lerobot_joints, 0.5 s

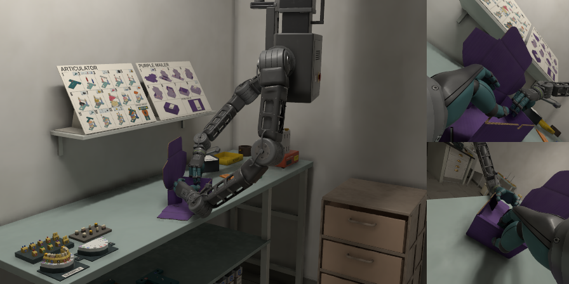R joints 59 25 -110 70 -36 29 81, 438 -11 46, -3 21 -98, -7 97 21, 3, tips 18 41 121, 25 58 125, 9 59 124, -10 43 56. L joints -6 16 -12 60 -37 61 113, 415 142 84, 11 -99 -11, -95 -7 -31, 55, tips 18 -13 125, 21 -83 125, 4 -84 125, -12 -85 121. Torso joints 589. Base. Camera -300 1972 671, 31 -93 -20, -95 -32 0
{"right_j1.pos": 58.5, "right_j2.pos": 25.0, "right_j3.pos": -109.9, "right_j4.pos": 69.6, "right_j5.pos": -35.6, "right_j6.pos": 28.8, "right_j7.pos": 81.3, "right_grip.pos": 3, "right_thumb_x.pos": 18.1, "right_thumb_y.pos": 40.7, "right_thumb_z.pos": 121.5, "right_index_x.pos": 24.6, "right_index_y.pos": 58.4, "right_index_z.pos": 124.6, "right_middle_x.pos": 8.7, "right_middle_y.pos": 58.5, "right_middle_z.pos": 124.3, "right_ring_x.pos": -10.3, "right_ring_y.pos": 42.8, "right_ring_z.pos": 55.7, "left_j1.pos": -6.0, "left_j2.pos": 16.2, "left_j3.pos": -12.0, "left_j4.pos": 60.3, "left_j5.pos": -36.7, "left_j6.pos": 60.9, "left_j7.pos": 112.6, "left_grip.pos": 57, "left_thumb_x.pos": 17.6, "left_thumb_y.pos": -13.3, "left_thumb_z.pos": 124.8, "left_index_x.pos": 20.8, "left_index_y.pos": -82.9, "left_index_z.pos": 125.3, "left_middle_x.pos": 4.3, "left_middle_y.pos": -83.6, "left_middle_z.pos": 125.3, "left_ring_x.pos": -11.9, "left_ring_y.pos": -84.9, "left_ring_z.pos": 121.3, "t1.pos": 589.0, "forward.pos": 0.0, "left.pos": 0.0, "turn_left.pos": 0.0}

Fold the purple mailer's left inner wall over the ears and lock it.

{"right_j1.pos": 57.0, "right_j2.pos": 23.9, "right_j3.pos": -109.7, "right_j4.pos": 67.6, "right_j5.pos": -35.6, "right_j6.pos": 28.6, "right_j7.pos": 80.3, "right_grip.pos": 0, "right_thumb_x.pos": 19.3, "right_thumb_y.pos": 68.2, "right_thumb_z.pos": 108.0, "right_index_x.pos": 20.4, "right_index_y.pos": 41.7, "right_index_z.pos": 117.6, "right_middle_x.pos": 5.5, "right_middle_y.pos": 41.7, "right_middle_z.pos": 116.3, "right_ring_x.pos": -10.3, "right_ring_y.pos": 42.1, "right_ring_z.pos": 56.2, "left_j1.pos": -8.4, "left_j2.pos": 30.8, "left_j3.pos": -10.3, "left_j4.pos": 69.7, "left_j5.pos": -37.4, "left_j6.pos": 65.0, "left_j7.pos": 116.3, "left_grip.pos": 62, "left_thumb_x.pos": 14.5, "left_thumb_y.pos": -9.9, "left_thumb_z.pos": 124.7, "left_index_x.pos": 20.8, "left_index_y.pos": -83.9, "left_index_z.pos": 125.3, "left_middle_x.pos": 4.3, "left_middle_y.pos": -83.0, "left_middle_z.pos": 125.3, "left_ring_x.pos": -12.2, "left_ring_y.pos": -84.1, "left_ring_z.pos": 121.3, "t1.pos": 588.1, "forward.pos": 0.0, "left.pos": 0.0, "turn_left.pos": 0.0}
